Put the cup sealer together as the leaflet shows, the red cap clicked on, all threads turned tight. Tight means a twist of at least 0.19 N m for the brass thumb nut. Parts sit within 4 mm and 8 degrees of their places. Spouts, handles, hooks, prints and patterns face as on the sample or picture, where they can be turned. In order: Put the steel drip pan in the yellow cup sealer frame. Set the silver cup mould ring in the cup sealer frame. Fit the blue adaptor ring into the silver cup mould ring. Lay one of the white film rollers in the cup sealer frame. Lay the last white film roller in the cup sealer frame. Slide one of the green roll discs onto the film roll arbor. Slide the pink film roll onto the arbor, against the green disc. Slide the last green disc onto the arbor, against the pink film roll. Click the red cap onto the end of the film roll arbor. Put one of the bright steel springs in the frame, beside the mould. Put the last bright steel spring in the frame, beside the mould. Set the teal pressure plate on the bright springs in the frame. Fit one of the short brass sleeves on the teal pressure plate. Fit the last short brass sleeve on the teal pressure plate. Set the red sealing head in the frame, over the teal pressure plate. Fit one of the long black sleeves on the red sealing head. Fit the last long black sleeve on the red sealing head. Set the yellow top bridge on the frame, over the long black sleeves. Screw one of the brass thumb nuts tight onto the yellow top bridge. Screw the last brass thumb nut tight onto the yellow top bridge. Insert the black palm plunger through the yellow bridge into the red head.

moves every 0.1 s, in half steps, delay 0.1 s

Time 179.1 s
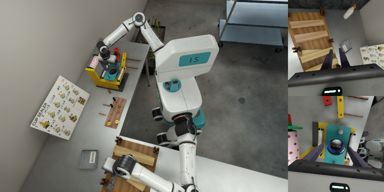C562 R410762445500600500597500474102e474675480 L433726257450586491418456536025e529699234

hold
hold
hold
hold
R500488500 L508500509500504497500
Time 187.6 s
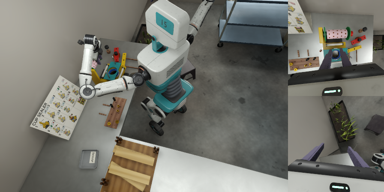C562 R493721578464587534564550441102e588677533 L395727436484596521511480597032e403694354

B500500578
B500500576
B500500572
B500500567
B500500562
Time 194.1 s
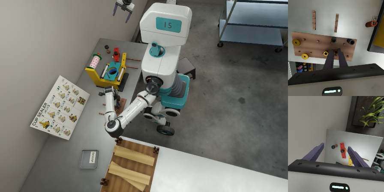C562 R427721550452587514583550477102e532677553 L419798382500600501499499600017e439711312

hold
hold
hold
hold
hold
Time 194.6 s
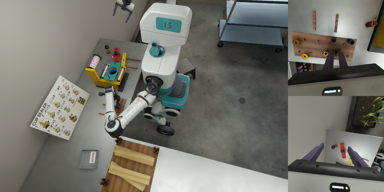C562 R427721550452587514583550477102e532677553 L419798382500600501499499600017e439711312

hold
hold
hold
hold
L500488500
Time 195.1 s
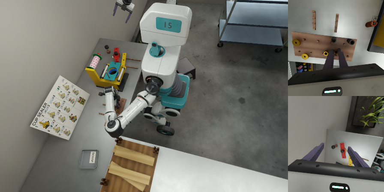C562 R427721550452587514583550477102e532677553 L419798382500600501499499600017e439711312

L500472500e503484500
L500448506
L499426514
L498410524
L498404534499500499500
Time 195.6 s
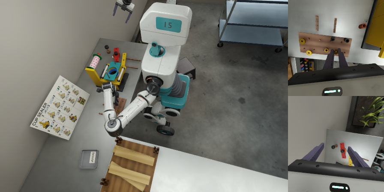C562 R427721550452587514584550477102e532677553 L419782385499600501500499600017e439705313

L498406545
L496410552e471446545
L496414561
L494420568
L494428576
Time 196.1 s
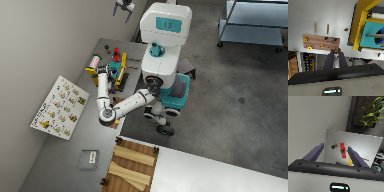C562 R427721550452587514583550477102e532677553 L418757401500600500499500600017e431692327

L495436580
L493442587e477454581
L493450593e482456587
L494458597e483464591
L493462599e487472593
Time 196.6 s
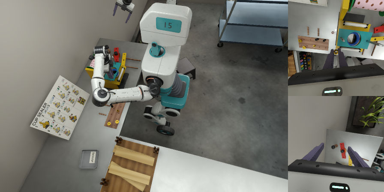C562 R427721550452587514584550477102e532677553 L417742425500600500499500600017e425680351

L493464599e493478593
L493464599e499482593
L493464599e504484596
L494466597e511488595
L493476587e514494587
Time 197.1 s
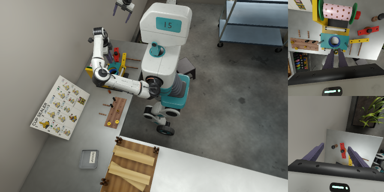C562 R427721550452587514583550477102e532677553 L415732452501600500500500600017e425675379

L494488573
L495506542
L498520513
L499516499503500500500
hold
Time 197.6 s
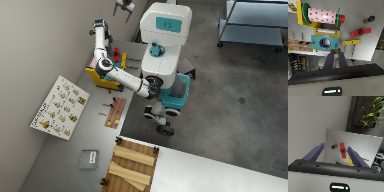C562 R427721549452587514584550477102e532677553 L414733462500600501500499600017e426676389

L500500500
hold
hold
hold
hold
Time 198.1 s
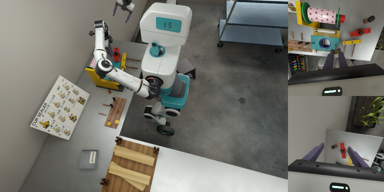C562 R427721550452587514583550477102e532677553 L414733462500600501500499600017e426676388

hold
hold
hold
hold
hold
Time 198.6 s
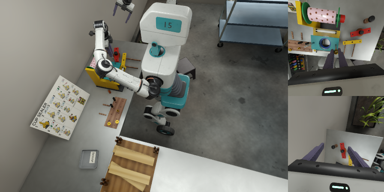C562 R427721550452587514583550477102e532677553 L414733462500600501500499600017e426676388

hold
L501508499
L503516500
L501522499
L500522500
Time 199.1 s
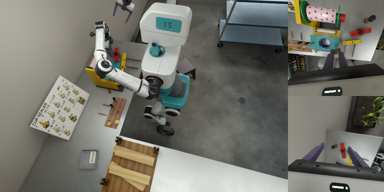C562 R427721550452587514583550477102e532677553 L415736462500600501500499600017e426677388

L500522500
L500524500
L500534500
L500546500
L500556500
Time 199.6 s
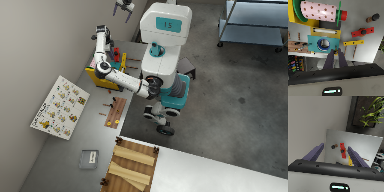C562 R427721550452587514584550477102e532677553 L415745462500600501500499600017e423681387

L500562500
L500556500e492518500
L500544500
L500528500
L501520499
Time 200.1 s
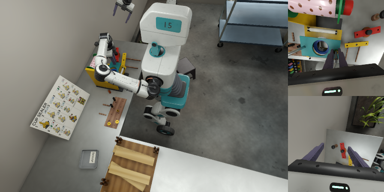C562 R427721550452587514583550477102e532677553 L415758462500600501500499600017e421685387

L500510500
hold
hold
hold
hold
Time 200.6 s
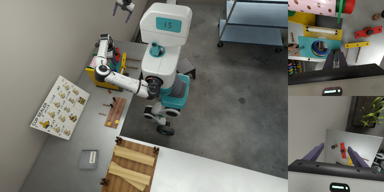C562 R427721550452587514583550477102e532677553 L415759462500600501500499600017e421686387

hold
hold
L500500500500502500514
hold
L500500500500500500500
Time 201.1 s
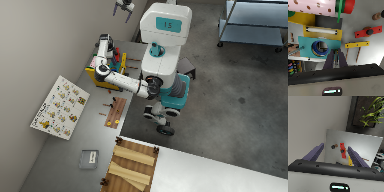C562 R427721550452587514583550477102e532677553 L415759462500600501500499600017e421686387

hold
hold
hold
hold
hold
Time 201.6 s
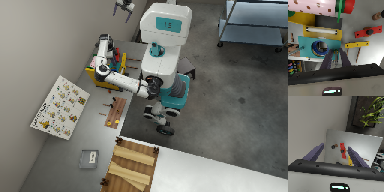C562 R427721550452587514583550477102e532677553 L415759462500600501500499600031e421687387

hold
hold
hold
hold
hold
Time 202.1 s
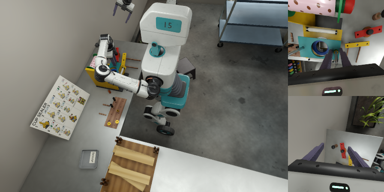C562 R427721550452587514583550477102e532677553 L415759462500600501500499600031e421687387

hold
hold
hold
hold
hold
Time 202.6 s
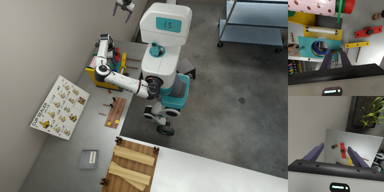C562 R427721550452587514583550477102e532677553 L415759462500600501500499600031e421687387

L500488500
L503472500
L513452496500494500500
L529442490500486500500
L547452484500474500500
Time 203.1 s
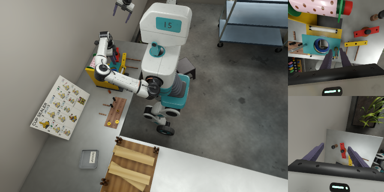C562 R427721550452587514584550477102e532677553 L417752462500600501497499600031e422684386

L560470477499466499500e518460481
L558484471499464499500
L548492464500464500500
L536500456500464500500
L526508449499464499500
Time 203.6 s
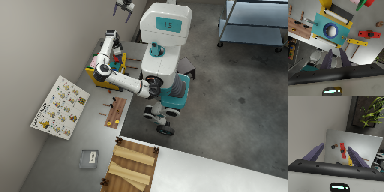C562 R427721550452587514584550477102e532677553 L432745452499600501462499593031e426673377

L515516445499464499500
L504522439499464499500
L495528432499464499500
L488532427499462499500e506504432
L486534426500462500500e509504430
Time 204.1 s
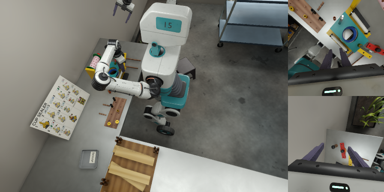C562 R427721550452587514584550477102e532677553 L432752435500600500432499574031e427673361

L486534426500464500500e509510430
L485534427499464499500e510514434
L485534427499464499500e513518434
L485534427500464500500e517520433
L485534427499464501500
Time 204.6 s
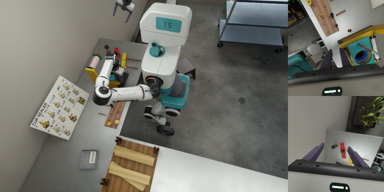C562 R427721550452587514583550477102e532677553 L428761417500600501413500549031e429676345

L486534426497464500500
L486534426499464499500
L485534427500464500500
L485534427499464501500
L485534427497464500500e528558436
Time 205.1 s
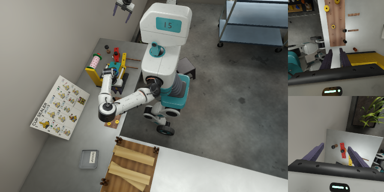C562 R427721550452587514583550477102e532677553 L424771394500600501401500513031e437687322

L485534427497464500503e531570436
L486536426499464501500e542564440
L486536429499464501500e545560448
L489540440499470499500e539554459
L489544453499478499500
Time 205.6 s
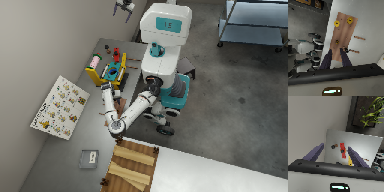C562 R427721550452587514583550477102e532677553 L420782375501600500402501480034e448705306

L495538474499488501500
L499530493
L500516500
hold
hold
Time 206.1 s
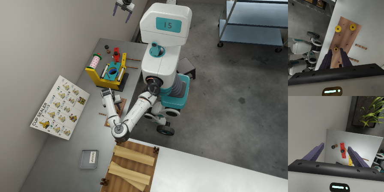C562 R427721550452587514583550477102e532677553 L419788372500600500403500474034e450708305

hold
hold
L499500501
hold
hold
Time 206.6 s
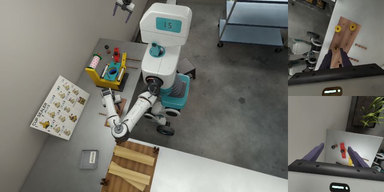C562 R427721550452587514583550477102e532677553 L419788372500600500403500475034e450708305

hold
hold
hold
hold
L500510500
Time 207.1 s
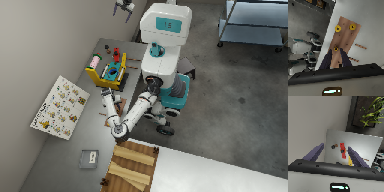C562 R427721550452587514583550477102e532677553 L419788372500600500403500475034e450708305

L501522499
L501534499e496516501
L501540499500498500500e494520503
L499534499e496514501
L499524499
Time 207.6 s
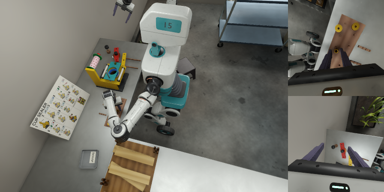C562 R427721550452587514584550477102e532677553 L419797372500600499404500474034e448711305

L500512500
hold
hold
L500500500500500500466
hold
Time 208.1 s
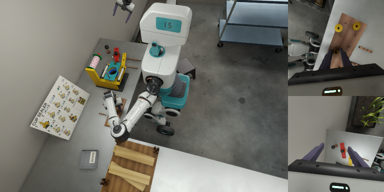C562 R427721550452587514583550477102e532677553 L419798372500600500404500474034e448711305

hold
hold
hold
hold
hold
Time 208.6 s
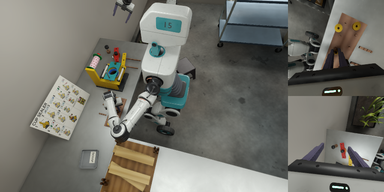C562 R427721550452587514583550477102e532677553 L419798372500600500404500474017e448711305

hold
hold
hold
hold
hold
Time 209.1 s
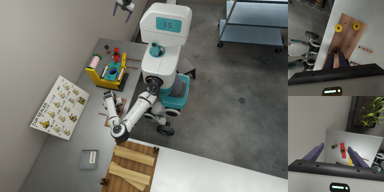C562 R427721550452587514583550477102e532677553 L419798372500600500404500474017e448711305

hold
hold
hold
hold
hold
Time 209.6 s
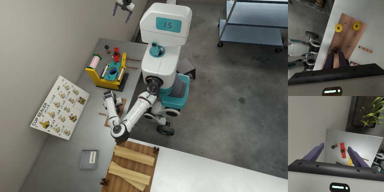C562 R427721550452587514583550477102e532677553 L419798372500600500404500474017e448711305

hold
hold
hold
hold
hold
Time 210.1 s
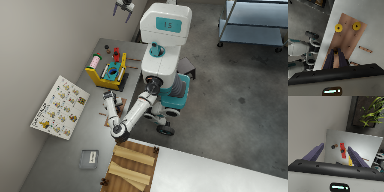C562 R427721550452587514583550477102e532677553 L419798372500600500404500474017e448711305

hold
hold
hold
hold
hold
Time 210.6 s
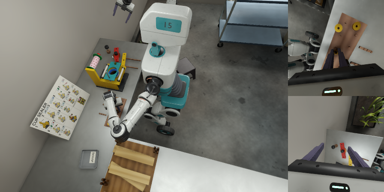C562 R427721550452587514583550477102e532677553 L419798372500600500404500474017e448711305

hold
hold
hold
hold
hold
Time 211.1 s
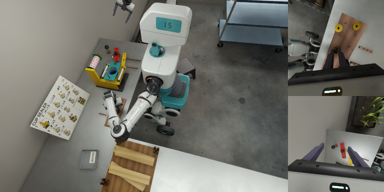C562 R427721550452587514583550477102e532677553 L419798372500600500404500474017e448711305

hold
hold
L500488500
L500472503
L497450514
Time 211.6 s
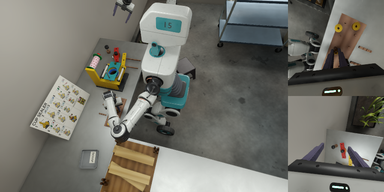C562 R427721550452587514584550477102e532677553 L419796372500600500404500474017e448711305

L493432528
L489424548
L484424563
L483424570e446446557
L481424571
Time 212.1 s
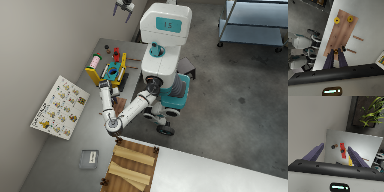C562 R427721550452587514584550477102e532677553 L416775386500600499404500474017e438701315

L483422570
L483424570
L483424570
L483424570e476450565
L483424570
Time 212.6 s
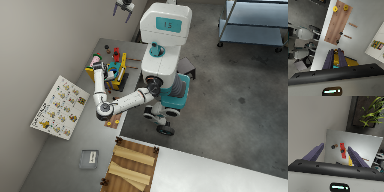C562 R427721550452587514584550477102e532677553 L411754405500600499404500474017e429687333

L483424570
L481424569
L481426569
L484436563
L486454553
